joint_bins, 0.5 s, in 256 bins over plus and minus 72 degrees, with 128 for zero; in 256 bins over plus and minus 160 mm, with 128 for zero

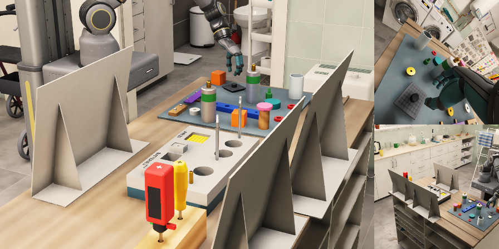R joints -48 41 7 98 -54 54 124, 410 297 84, 0 0 -100, 84 -54 0, 33, tips 13 17 104, 18 62 105, 3 62 105. Torso joints 583. Base. Camera 1144 -1468 689, -43 82 -39, 89 46 -1

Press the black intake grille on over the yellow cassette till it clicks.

127 134 128 126 123 126 133 105 128 128 128 128 128 128 128 128 128 128 128 128 128
